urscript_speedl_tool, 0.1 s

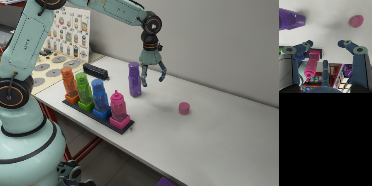R 27 483 765, -1 100 1, 49 1 -87, 75, tips 0 -46 147, 39 23 147, -40 23 147. Base. Camera 671, -3 59 81, 100 5 0

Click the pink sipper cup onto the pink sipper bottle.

speedl(in_tool([0.181, 0.133, 0.100, 0.00, 0.00, 0.00]), a=5)
rq_move(119)
set_thumb([0.000, 0.000, 0.000])
set_index([0.000, 0.000, 0.000])
set_middle([0.000, 0.000, 0.000])
set_base([0.000, 0.000, 0.00])
